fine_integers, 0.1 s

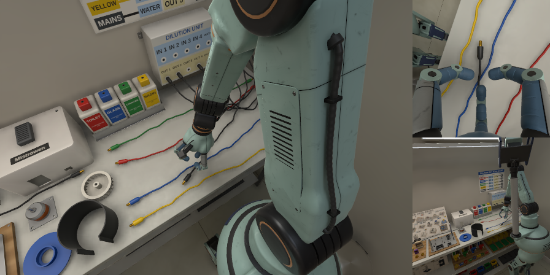R 300 57 80, -8 30 -95, 99 -6 -10, 27, tips 0 -21 133, 19 11 133, -19 11 133. Base. Head -32 58. Camera 29 174 695, 45 -28 -85, -53 -85 0
29965,5729,7973,-20975,-19403,-2125,2723,0,-2147,13265,1912,1051,13276,-1862,1085,13253,0,0,0,-5567,10114

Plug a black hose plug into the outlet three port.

29765,6230,5018,-20483,-18224,-1774,2751,0,-2210,13272,1931,1086,13212,-1847,1078,13244,19,-1,3,-5564,10108
